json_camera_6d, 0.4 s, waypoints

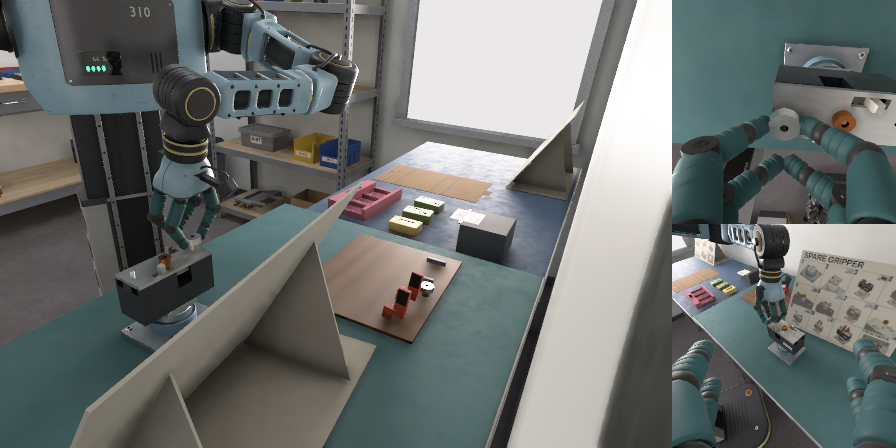R -516 -136 497, 83 37 41, 21 47 -86, 112, tips 19 -66 131, 19 66 131, -19 66 131, -19 -66 131. L -242 12 703, -20 83 52, -48 38 -79, 19, tips 19 18 131, 19 -18 131, -19 -7 128, -19 7 128. Base. Camera 460, 4 -91 -42
{"right": {"position": [-0.516, -0.136, 0.497], "rotation": [0.514, -0.797, -0.317, 0.208, 0.474, -0.855], "gripper": 0.112, "thumb": [0.019, -0.066, 0.131], "index": [0.019, 0.066, 0.131], "middle": [-0.019, 0.066, 0.131], "ring": [-0.019, -0.066, 0.131]}, "left": {"position": [-0.242, 0.012, 0.703], "rotation": [0.854, 0.405, -0.326, -0.481, 0.380, -0.790], "gripper": 0.019, "thumb": [0.019, 0.018, 0.131], "index": [0.019, -0.018, 0.131], "middle": [-0.019, -0.007, 0.128], "ring": [-0.019, 0.007, 0.128]}, "base": [0.000, 0.000, 0.000]}

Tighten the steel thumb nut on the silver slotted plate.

{"right": {"position": [-0.516, -0.136, 0.497], "rotation": [0.513, -0.798, -0.316, 0.209, 0.473, -0.856], "gripper": 0.112, "thumb": [0.019, -0.066, 0.131], "index": [0.019, 0.066, 0.131], "middle": [-0.019, 0.066, 0.131], "ring": [-0.019, -0.066, 0.131]}, "left": {"position": [-0.228, 0.009, 0.710], "rotation": [0.060, 0.596, -0.801, -0.998, 0.018, -0.062], "gripper": 0.005, "thumb": [0.019, 0.010, 0.127], "index": [0.019, -0.004, 0.126], "middle": [-0.019, -0.005, 0.127], "ring": [-0.019, 0.004, 0.127]}, "base": [0.000, 0.000, 0.001]}
